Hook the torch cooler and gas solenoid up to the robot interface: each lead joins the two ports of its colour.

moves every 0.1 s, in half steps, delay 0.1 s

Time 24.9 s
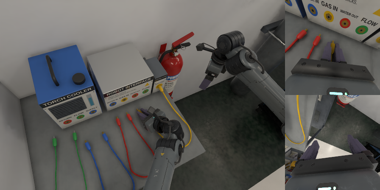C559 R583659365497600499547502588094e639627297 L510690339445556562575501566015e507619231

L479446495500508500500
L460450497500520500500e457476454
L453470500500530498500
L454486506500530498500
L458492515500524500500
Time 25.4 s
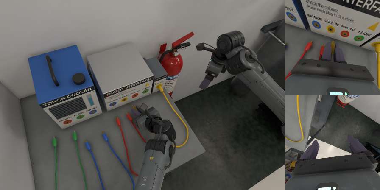C559 R583659365497600499547502588094e639626297 L502680338457556571585500552015e497612221

L469496520500514500500
L480498518500508498500
L491498512
L497498503500500500500
hold
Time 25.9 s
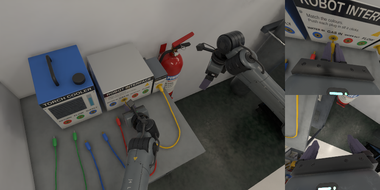C559 R583659365497600499547502588094e639626297 L495679342464556575590500543015e496610221

hold
hold
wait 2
L496500507
L492500517
L489500520
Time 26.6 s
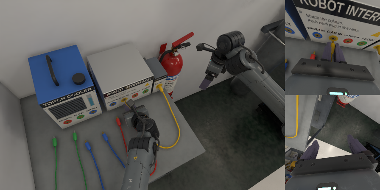C559 R583659365497600499547502588094e639626297 L495680343464556575590500543015e497611223

L490500518
L492500517
L491498521
L489498522
L488496524
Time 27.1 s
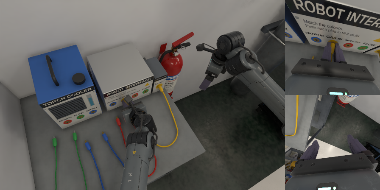C559 R583659365497600499547502588094e639626297 L493680347464556574590500544015e498611225

L489496520502500502500
L492496517
L496498507
L501498496
L503500497
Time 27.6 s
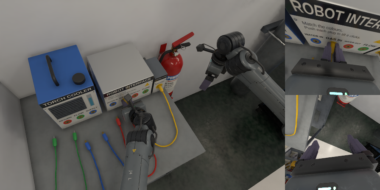C559 R584659365497600499547502588094e639627297 L493680348464556574590501543014e498611226

L503500497
hold
hold
L503498497500502500522
hold
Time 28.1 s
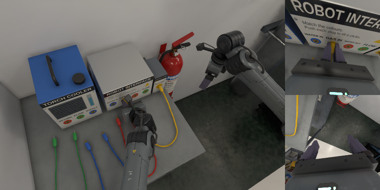C559 R583659365497600499547502588094e639626297 L493680348464556575590500543014e498611226

L503498497500500500500
hold
hold
hold
hold
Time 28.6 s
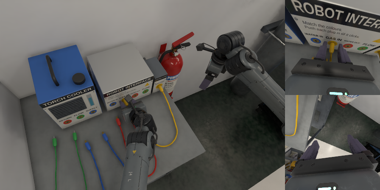C559 R583659365497600499547502588094e639626297 L493679347464556575590500543036e498611225

hold
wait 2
L506482483
L514464466
L522462448500498500500
L529468435
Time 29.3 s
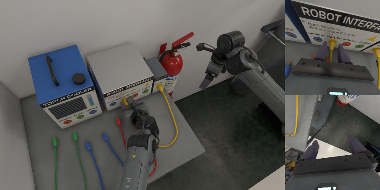C559 R583659365497600499547503588094e639626297 L496673340463555575590500544036e493608219

L532486429500496500500
L530502429500494500500
L526508438
L520506449500496500500
L514504464
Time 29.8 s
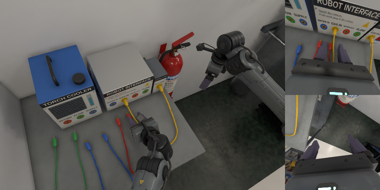C559 R583659365497600499547503588094e639626297 L503672324461556574589500547036e490606208

L510504475
L505502489
hold
hold
hold
hold
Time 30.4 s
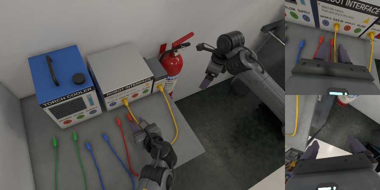C559 R583659365497600499547502588094e639626297 L505673319460556573588500547036e489606205

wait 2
L485508513500498498471
L470518524500496498500
L470532526
L477544521500498500494
L488552518
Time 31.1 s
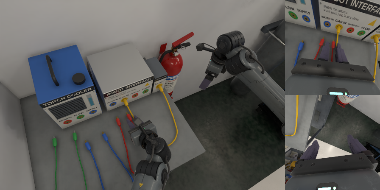C559 R583659365497600499547502588094e639626297 L499678324459556572587499549009e492609209

L497550516
L509532514
L515514516
L506510520
L495512523
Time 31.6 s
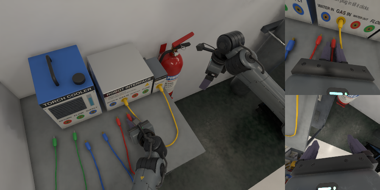C559 R583659365497600499547502588094e639626297 L500687329459556572587499550025e496614215

L488510524
L489508520
L491506514
L493504511
hold
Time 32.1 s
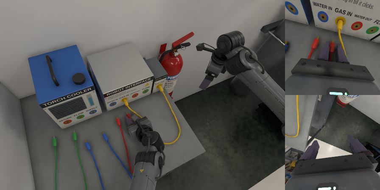C559 R583659365497600499547502588094e639626297 L498690333459556572587499549025e498615218

hold
L500498502500500500475
hold
hold
hold
hold
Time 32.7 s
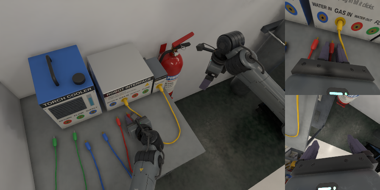C559 R583659365497600499547502588094e639626297 L498690334459556572587499549021e498615218

hold
hold
hold
L499486477
L499468457
L500442463
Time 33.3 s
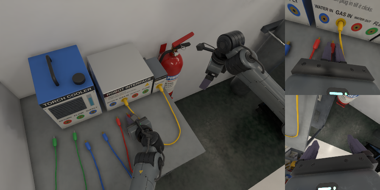C559 R584659365497600499547502588094e639626297 L498687331459556572587499550014e497614217

L507422489
L525432526500504500500
L546458553500506502500
L557486568500508502500
L550506571500508500500
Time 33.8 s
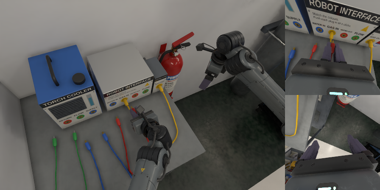C559 R583659365497600499547502588094e639626297 L505673335461556574589500546014e493609214

L525522561
L502530548500502500500
L493528531
L492518517
L496508507
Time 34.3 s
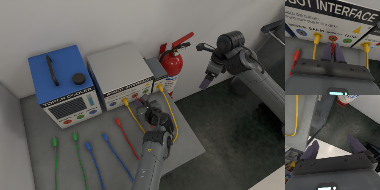C559 R583659365497600499547502588094e639626297 L508679348464556575590500544014e501614227

hold
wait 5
L495500505500502500500
L491500512
L492500519
L494500519
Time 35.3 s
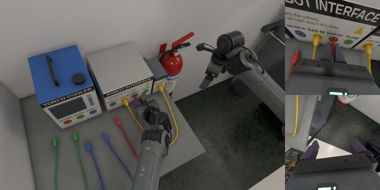C559 R583659365497600499547502588094e639626297 L507679350464556575590500543014e502614229

L492498517
L489498520
L489498522
L487496524
L489496520
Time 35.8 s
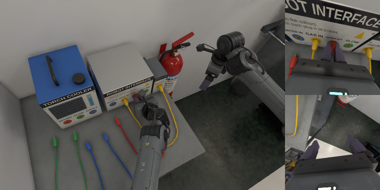C559 R584659365497600499547503588094e639626297 L505679354464556575590500543014e503614232

L490496516
L496498507
L501498496
L501498496
hold
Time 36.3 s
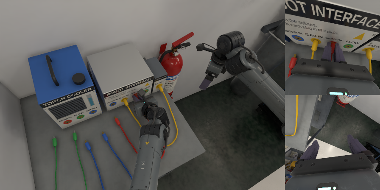C559 R583659365497600499547502588094e639627297 L505679354464556575590500543014e503614232

L503498497
hold
L500500500500500500500
hold
hold
hold
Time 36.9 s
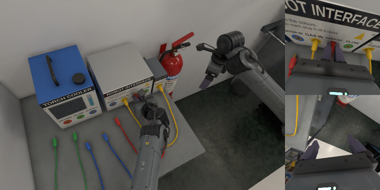C559 R583659365497600499547502588094e639626297 L506680354464556575590500543014e503614232

L500500498500500500522
hold
hold
hold
hold
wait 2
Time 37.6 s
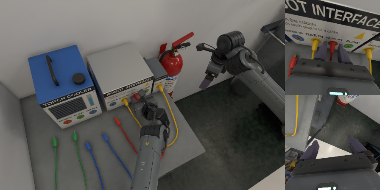C559 R583659365497600499547502588094e639626297 L506680353464556575590500543036e503614232

hold
L509476479
L516456456
L498458436
L476468423500498500500
L455484418
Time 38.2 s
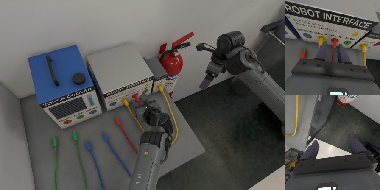C559 R583659365497600499547502588094e639626297 L506672343464556575590500543036e497611224

L442498420500498500500
L438504421
L438504421500498500500
L436502420500496500500
L436504418500496500500
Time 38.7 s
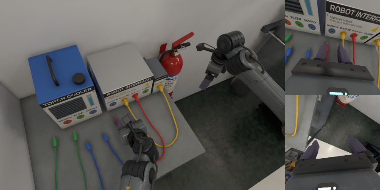C559 R583659365497600499547502588094e639626297 L488671318462556574589500546036e486601199

L438504421
L438504421500498500500
L438504421502496500500
L439504423
L446504431500498500500
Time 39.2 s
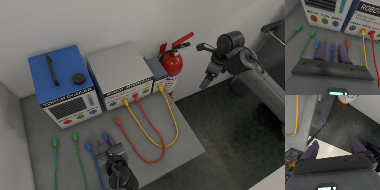C559 R583659365497600499547503588094e639626297 L473672298460555573588500548036e484593184

L453502443
L466502458500498500500
L476500470
L487502485
hold
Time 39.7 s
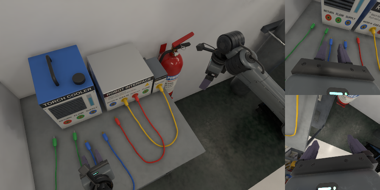C559 R583659365497600499547502588094e639626297 L463672285459555573587500549036e484585175

hold
hold
hold
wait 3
L490516518498498500500
L480534536498496500500
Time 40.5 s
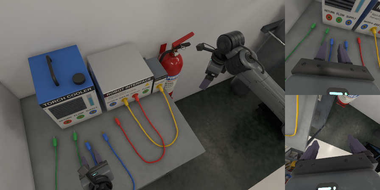C559 R583659365497600499547502588094e639626297 L462673286459555572587500549036e484587177

L475544550500494500500
L474550552500494500500
L478550542498496500500e508542555
L483544531e508532545
L488532518500498500500e508524528
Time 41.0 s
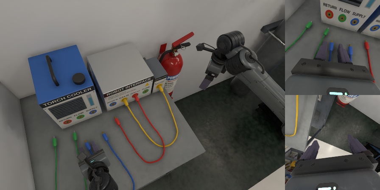C559 R583659365497600499547502588094e639626297 L456685297456556570585500553036e485597188

L494522509
L497512503
hold
hold
L500500500500500500464
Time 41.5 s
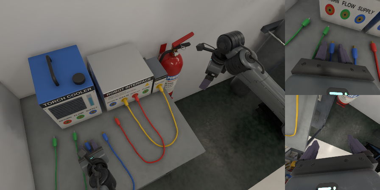C559 R583659365497600499547502588094e639626297 L454690300456556570584500554036e487601192

hold
hold
hold
hold
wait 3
L505476505
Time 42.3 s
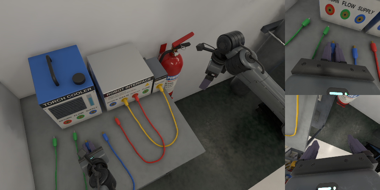C559 R583659365497600499547502588094e639626297 L454690300456556570584500554014e487601193

L513454515500502500500
L520454541500506500500
L527466563500510500500
L530478576500512500500
L526490575500512500500
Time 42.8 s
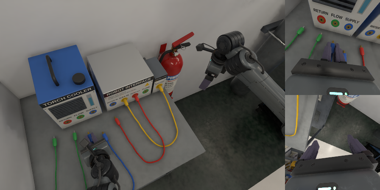C559 R583659365497600499547502588094e639626297 L460680311460556572587500549014e486600197

L518496566500508500500
L507496553500506500500
L498498538
L494498525
L497500512
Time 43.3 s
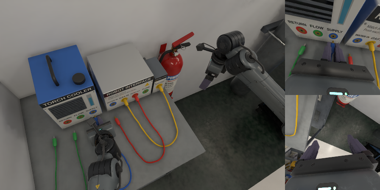C559 R583659365497600499547502588094e639626297 L462679326464556575590500543014e488603207

hold
hold
hold
hold
hold
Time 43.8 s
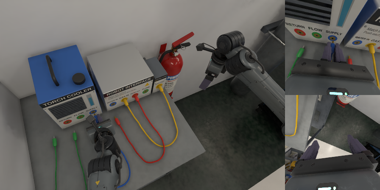C559 R583659365497600499547502588094e639626297 L462679326464556575590500543014e488603207

hold
L492500507
L487498513
L488498518
L492498519
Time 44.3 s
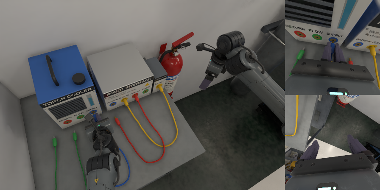C559 R583659365497600499547502588094e639626297 L460679328464556575590500543014e488603209

L492498519
L489496520
L489496522
L487494524
L489494520502500500500
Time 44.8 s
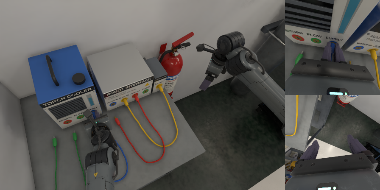C559 R584659365497600499547502588094e639626297 L459680332465557574590500543014e490604213

L491494514
L495496505
L501498496
L501498494
hold
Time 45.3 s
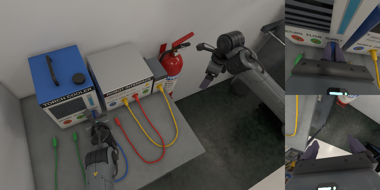C559 R583659365497600499547502588094e639626297 L459679332464556575590500543014e489604212

hold
L500500498
hold
hold
hold
L500500500
hold
hold
hold
L500500500500500500522
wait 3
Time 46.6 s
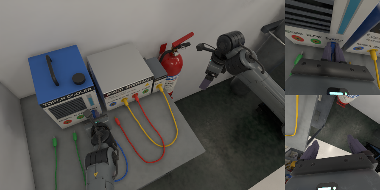C559 R583659365497600499547502588094e639626297 L459679332464556575590500543014e490604212

hold
hold
hold
hold
hold
hold
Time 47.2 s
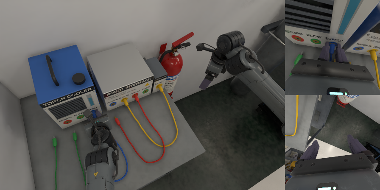C559 R583659365497600499547502588094e639626297 L459679332464556575590500543031e490604212

hold
hold
L509480479
L515460458
L505458440500504500500
L491468430500508500500
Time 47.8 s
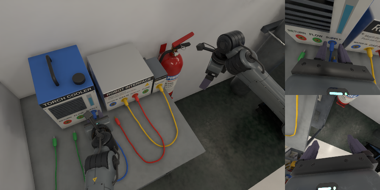C559 R583659365497600499547503588094e639626297 L461674325465556575590500543036e486599203

L471484426502510500500
L455498424502512500500
L451506424502512500500
L453506428502512500500
L461506438502512500500
